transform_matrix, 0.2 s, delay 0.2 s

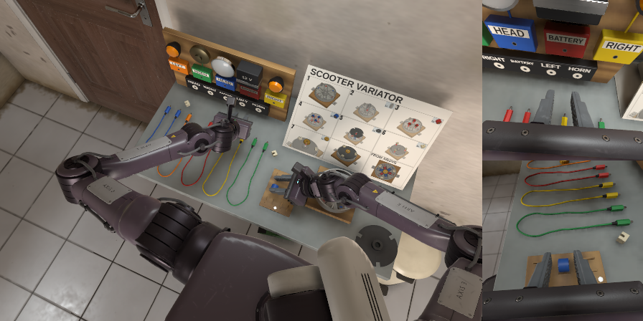R 410 158 50, -8 73 -68, 99 12 0, 33. L 536 359 117, 74 13 -66, 17 -99 0, 25. Base. Camera 28 48 1093, 35 22 -91, 50 -86 -1
right matrix: -0.079 0.993 -0.084 0.410 0.678 0.116 0.726 0.158 0.731 0.001 -0.682 0.050; gripper: 0.033
left matrix: 0.646 0.172 0.743 0.536 0.110 -0.985 0.132 0.359 0.755 -0.003 -0.656 0.117; gripper: 0.025
base: 0.000 0.000 0.000

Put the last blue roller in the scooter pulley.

right matrix: -0.080 0.993 -0.083 0.411 0.677 0.115 0.727 0.157 0.732 0.001 -0.682 0.035
